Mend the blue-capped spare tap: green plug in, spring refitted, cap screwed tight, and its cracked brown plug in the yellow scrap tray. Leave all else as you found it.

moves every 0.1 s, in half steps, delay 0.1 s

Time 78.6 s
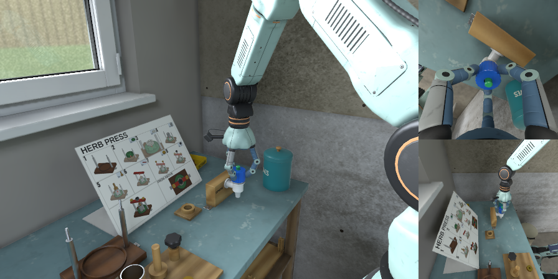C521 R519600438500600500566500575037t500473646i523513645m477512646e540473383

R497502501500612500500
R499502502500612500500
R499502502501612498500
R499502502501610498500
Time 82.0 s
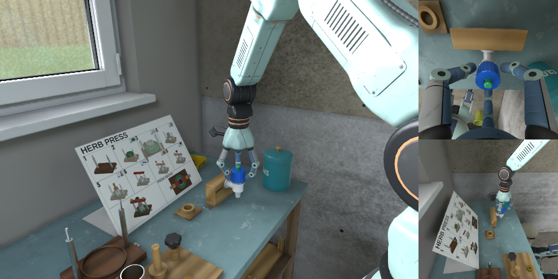C521 R519600439500600500585500552050t500467646i528517646m471516646e540473383

R500500500499388502500
R500500500500388500500
R500498500500390500500
R500500500500390500500
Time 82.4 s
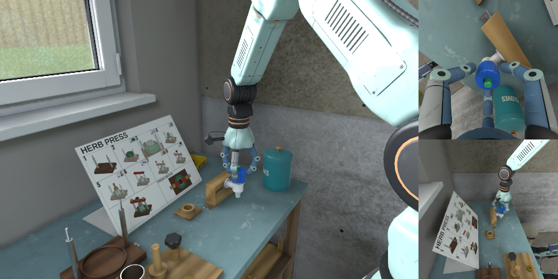C521 R519600439500600500519500598050t500467646i528517646m471516646e540473383

R500500500500390500500
R500500500499388502500
R500498500499388502500
R500500500500388500500
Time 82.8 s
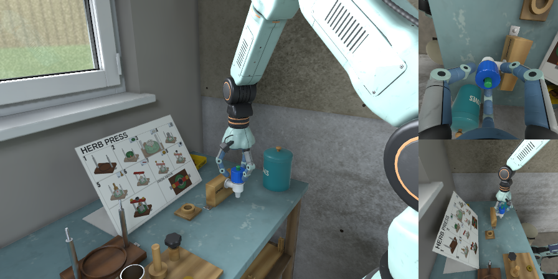C521 R519599439500600500441500580050t500467646i528517646m471516646e540473383

R500500500500390500500
R500500500500388500500
R500498500500390500500
R500498500500388500500
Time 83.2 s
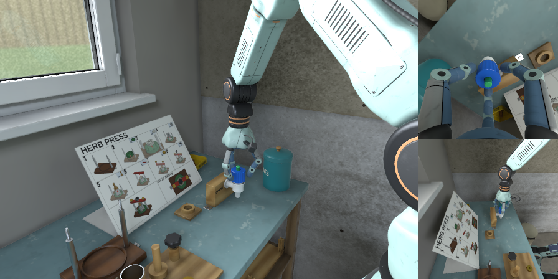C521 R519599439500600500400500509050t500467646i528517646m471516646e540473383

R500500500500388500500
R500500500500390500500
R500500500500390500500
R500498500499388502500
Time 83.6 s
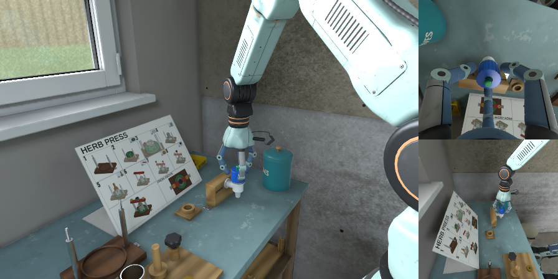C521 R519599439500600500426500433050t500467646i528517646m471516646e540473383

R500500500499388502500
R500500500500392500500
R500500500500426500500
R500498500500470500500
